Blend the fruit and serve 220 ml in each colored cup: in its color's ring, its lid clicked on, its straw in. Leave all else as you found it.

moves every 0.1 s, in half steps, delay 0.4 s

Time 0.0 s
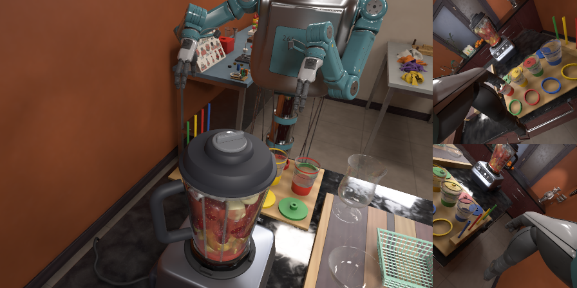C534 R478604504500600500468500405096t515488623i521606624m504606625e470586592 L573606478500600500532500595096t515512623i521394624m504394625e627610520

hold
R500494500 L500494500
R500482500e500480502 L500482500e491484511
R500466500e500460504 L500466500e488468519
R500452502e500450502 L500452502e487456517
R500446502e498450498 L500446502e483454514
R500450500e498452498 L500450498e487456511
R500458498e500456500 L500458498e493460511
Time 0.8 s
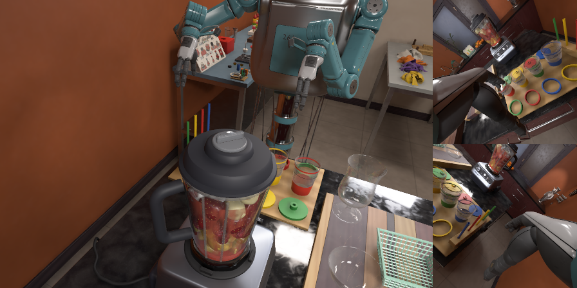C534 R478601504500600500468500405096t515488623i521606624m504606625e470585591 L573603477500600500532500595096t515512623i521394624m504394625e626609521

R500462498e500458502 L500462500e495462512
R500462500e500458502 L500462500e491462515
R500468500e502462504 L500468500e494464519
R500484500e503474506 L500484500e496476520
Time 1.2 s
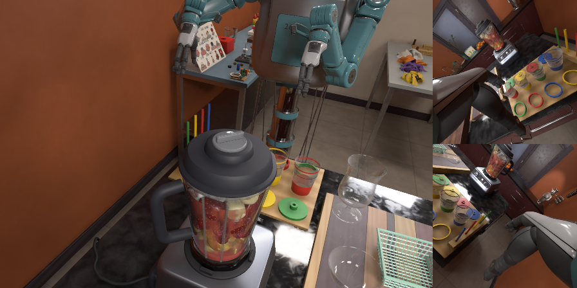C534 R478590505500600500468500405096t515488623i521606624m504606625e470574591 L573592478500600500532500595096t515512623i521394624m504394625e623599524

R500496500 Le497492512
hold
hold
hold
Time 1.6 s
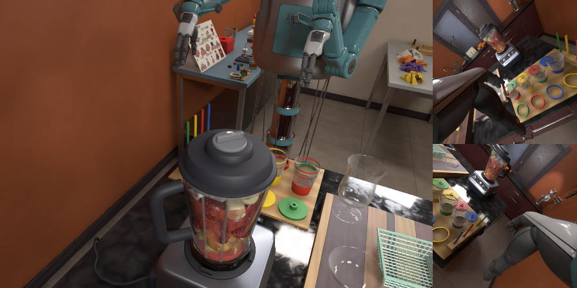C534 R478582504500600500468500405096t515488623i521606624m504606625e470564592 L573585478500600500532500595096t515512623i521394624m504394625e621589528

hold
Le518496480
Le542490452
L500500500e554484435
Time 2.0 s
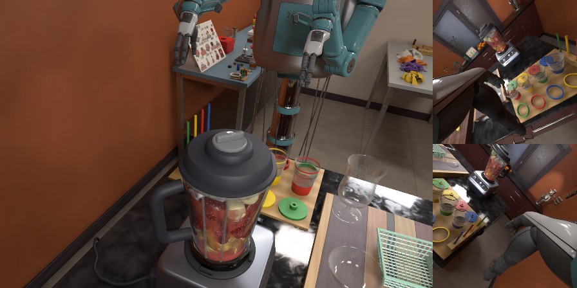C534 R478583504500600500468500405096t515488623i521606624m504606625e470564592 L573585478500600500532500595096t515512623i521394624m504394625e621590529

Le556476431
Le554468433
Le551462437
Le547456440
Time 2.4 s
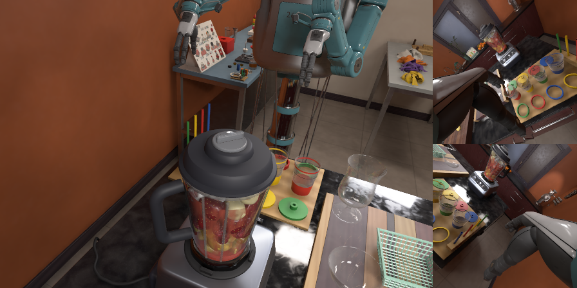C534 R478582504500600500468500405096t515488623i521606624m504606625e470564592 L573585478500600500532500595096t515512623i521394624m504394625e625589524

Le545450442
Le541444446
Le538438448
Le534432451
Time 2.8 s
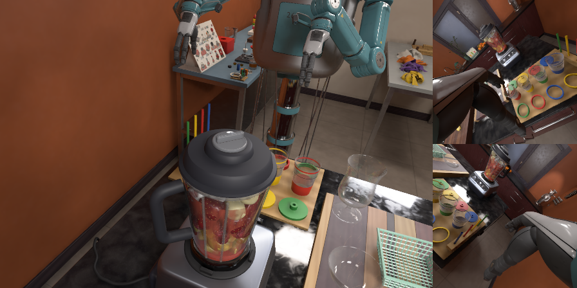C534 R478582504500600500468500405096t515488623i521606624m504606625e470564592 L573585478501600500532500595096t515512623i521394624m504394625e637582509

Le530428455
Le525426462
Le521422466
L502488498e516428473
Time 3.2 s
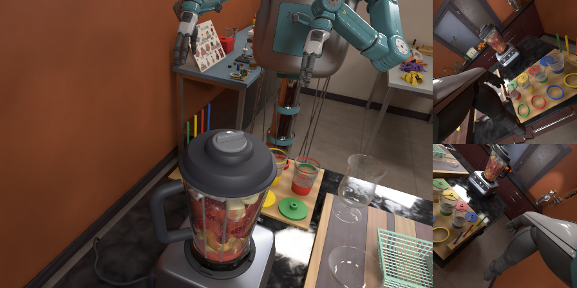C534 R478582504500600500468500405096t515488623i521606624m504606625e470564592 L573585478501600500532500595096t515512623i521394624m504394625e648566495

L507464491e511448483
L514468481e517474492
L529508463
L536542455
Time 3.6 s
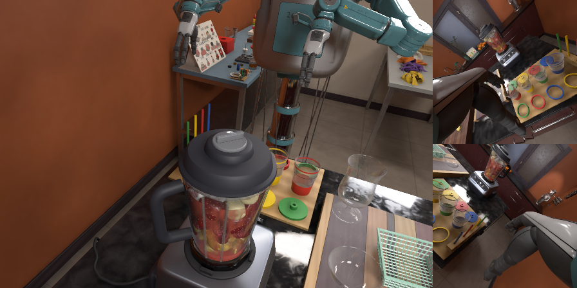C534 R478582504500600500468500405096t515488623i521606624m504606625e470564592 L573585477500600500532500595096t515512623i521394624m504394625e651554489

L532548459
L520534472
L507514489
L502504498
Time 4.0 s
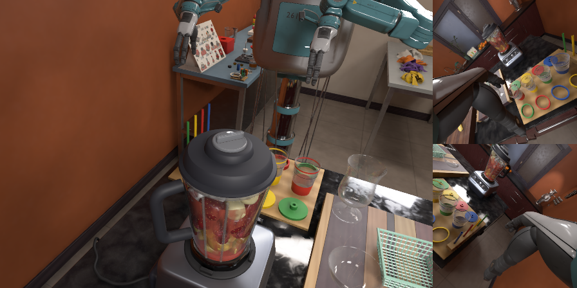C534 R478582504500600500468500405096t515488623i521606624m504606625e470564592 L579584471500600500532500595096t515512623i521394624m504394625e659549487

hold
L500500500
B500499501
B501495504
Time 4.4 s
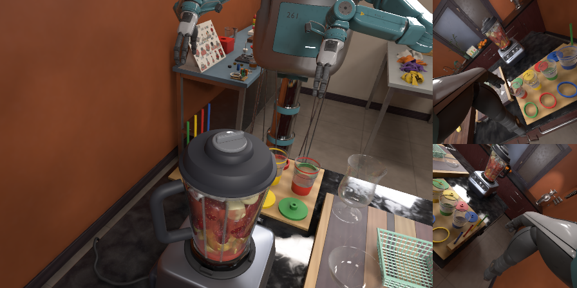C534 R478582504500600500468500405096t515488623i521606624m504606625e470564592 L581589467500600500532500595096t515512623i521394624m504394625e662550489

B502488509
B503481515
B503475520
B504469524
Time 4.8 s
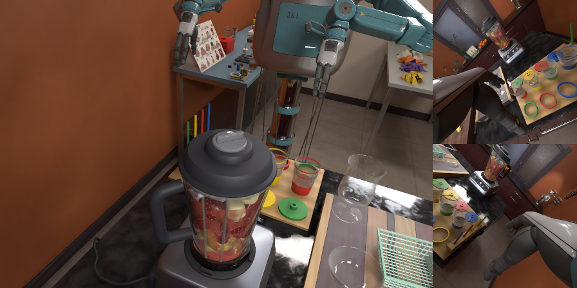C534 R478582504500600500468500405096t515488623i521606624m504606625e470564592 L581589467500600500532500595096t515512623i521394624m504394625e662551489

B506463528
B507458533
B508453537
B509448540
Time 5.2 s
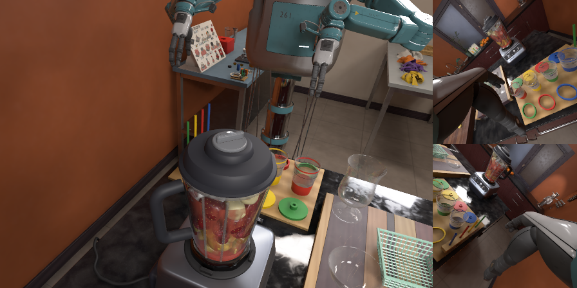C534 R472582499500600500474500403096t515488623i521606624m504606625e459564586 L577589469500600500526500597096t515512623i521394624m504394625e657551495

B509444543
B510441547
B511438549
B512435551
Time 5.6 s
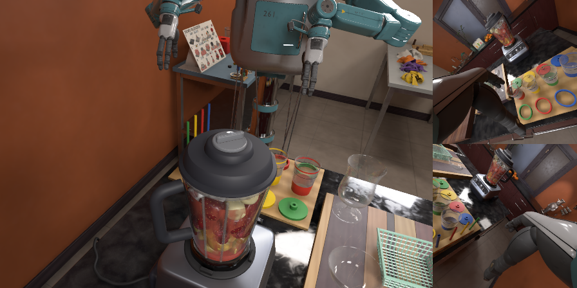C534 R463582490500600500484500401096t515488623i521606624m504606625e444564577 L571589470500600500516500599096t515512623i521394624m504394625e649551503

B512433552
B512432554
B513432554
B513431554
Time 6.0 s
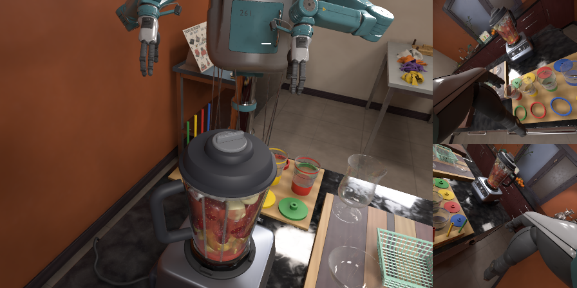C534 R451582475500600500498500400096t515488623i521606624m504606625e420564559 L561589471500600500502500600096t515512623i521394624m504394625e633551515

B513431554
B512433553
B512435552
B511436550
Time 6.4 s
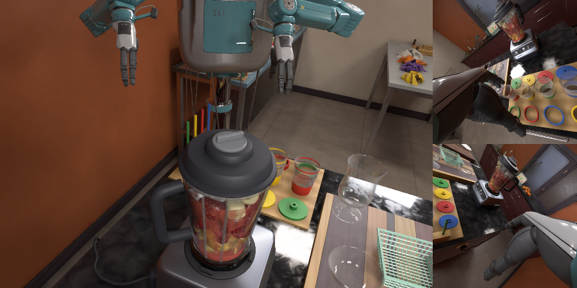C534 R439582453500600500517500402096t515488623i521606624m504606625e390564527 L547589470500600500483500598096t515512623i521394624m504394625e608551528

B510439548
B510443545
B510447542
B508451539
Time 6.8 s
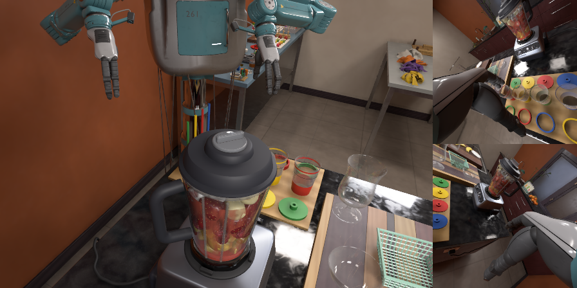C534 R433582436500600500531500405096t515488623i521606624m504606625e376564505 L538589468500600500469500595096t515512623i521394624m504394625e592551533

B507455535
B506461530
B505467526
B504472522
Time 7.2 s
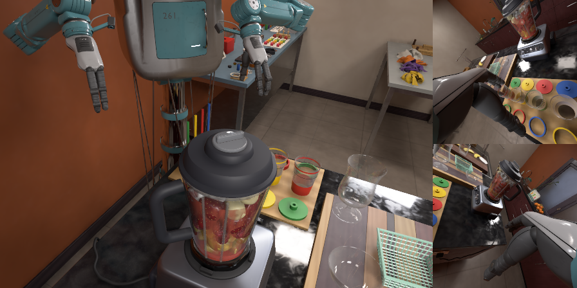C534 R429582416500600500545500411096t515488623i521606624m504606625e361564472 L528589464500600500454500589096t515512623i521394624m504394625e570551537

B503478517
B502485512
B501491507
hold
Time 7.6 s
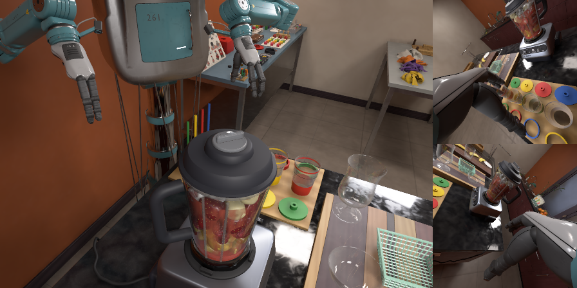C534 R429582405500600500553500415096t515488623i521606624m504606625e356564455 L523589461500600500447500585096t515512623i521394624m504394625e558551537

hold
hold
B501497501
B505490504
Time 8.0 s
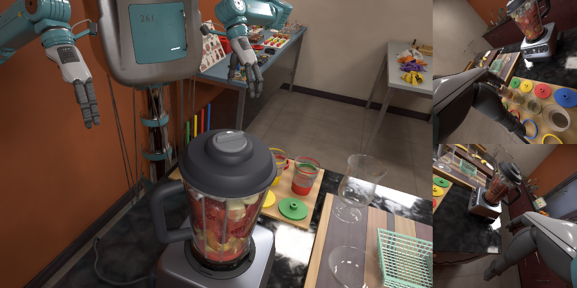C534 R428582402500600500555500416096t515488623i521606624m504606625e355564450 L521589460500600500445500583096t515512623i521394624m504394625e555550537

B509482507
B513475510
B517468513
B520461516
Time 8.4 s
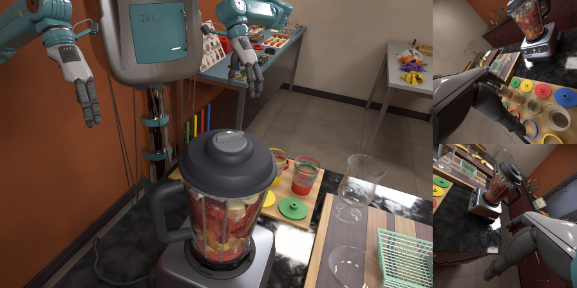C534 R429582401500600500555500417096t515488623i521606624m504606625e355564449 L522589460500600500445500583096t515512623i521394624m504394625e554550537

B523455518
B526450520
B529447522
B530444523
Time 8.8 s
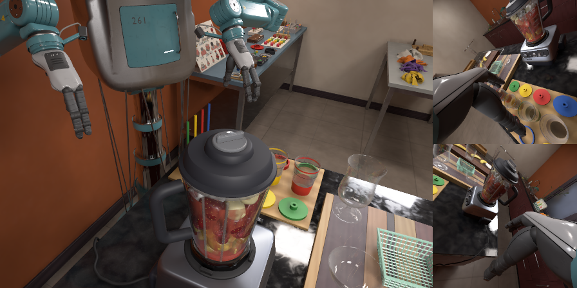C534 R427582387500600500559500419096t515488623i521606624m504606625e351564431 L517589449500600500441500581096t515512623i521394624m504394625e546551527

B531442524
B532441524
B532441524
B531443524
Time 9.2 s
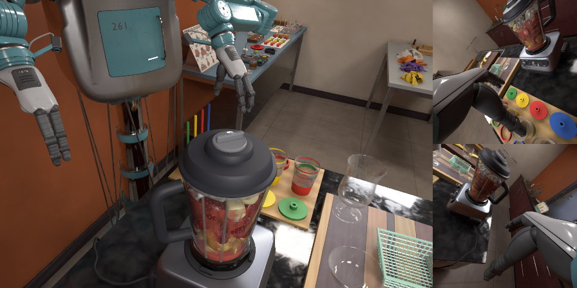C534 R425582365500600500563500422096t515488623i521606624m504606625e347564410 L511589433500600500437500577096t515512623i521394624m504394625e538551515

B529445523
B527448521
B525452519
B522458517
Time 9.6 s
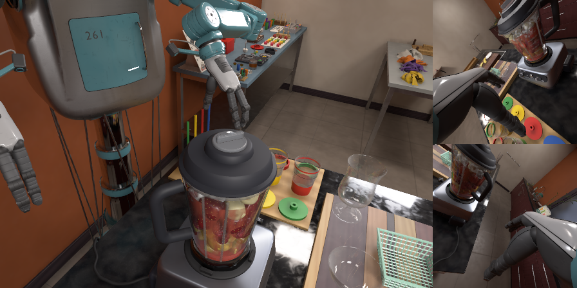C534 R424582338500600500569500427096t515488623i521606624m504606625e343564376 L505589412500600500431500572096t515512623i521394624m504394625e526551496

B519464515
B516470513
B512477509
B507485506
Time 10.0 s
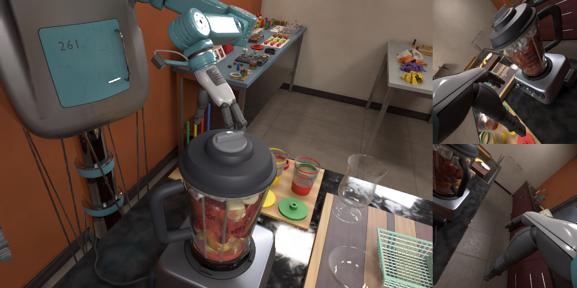C534 R425582315500600500573500432096t515488623i521606624m504606625e342564347 L501589394500600500427500568096t515512623i521394624m504394625e516550479

B503494503
hold
hold
hold
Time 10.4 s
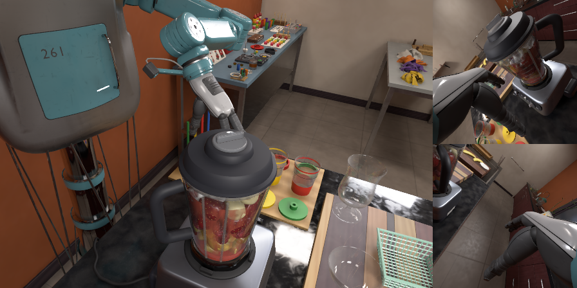C534 R427583302500600500576500435096t515488623i521606624m504606625e342564329 L500589384500600500424500565096t515512623i521394624m504394625e511550468

hold
hold
Lm500503500
Li498500500m500520498
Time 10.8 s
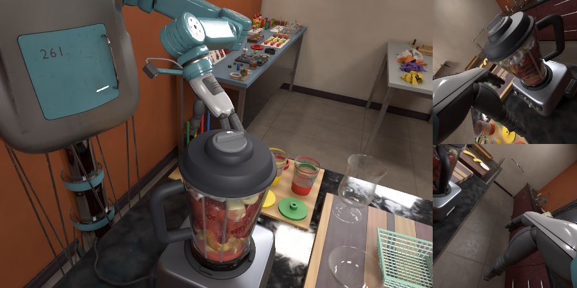C534 R427582302500600500576500435096t515488623i521606624m504606625e343564328 L500589384500600500424500565096t515512623i521394624m504394625e510550467

Li496500500m500547483
Li495500500m502556459
Lm502540454
Li498500500m502516466
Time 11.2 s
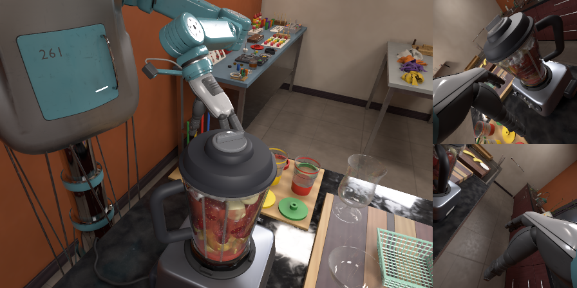C534 R427582302500600500576500435096t515488623i521606624m504606625e343564328 L500589384500600500424500565096t515512623i521394624m504396625e510550467

hold
hold
R524506500505504486500 L502510502497488510500t500499500i499501500
R548512500509508471500 L505520506496476520500t500495501i499504501
